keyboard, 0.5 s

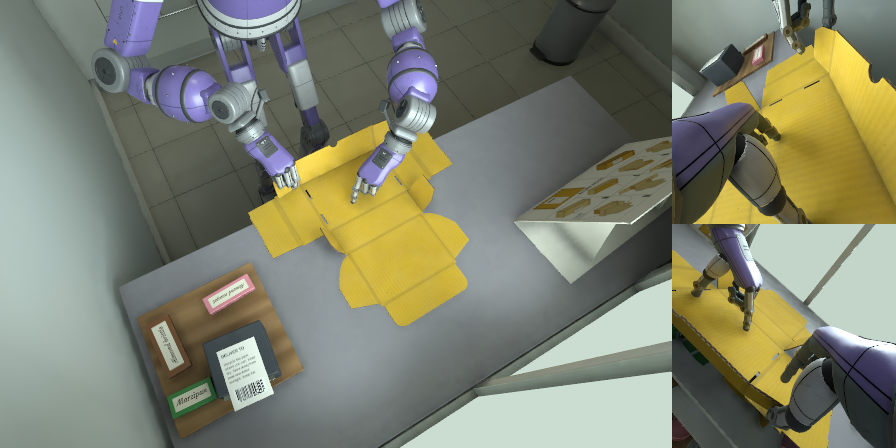R -96 878 516, 12 98 -12, 71 -17 -68, 20, tips 15 22 124, 15 71 125, 6 43 74, -10 40 66. L 107 922 529, 0 100 -1, 69 1 72, 72, tips 15 14 122, 15 -103 124, 6 -44 75, -10 -40 66. Base. Camera 935, 2 91 42, 100 -3 0

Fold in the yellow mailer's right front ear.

R> d53 r14 s7 q10 x1 L> x15
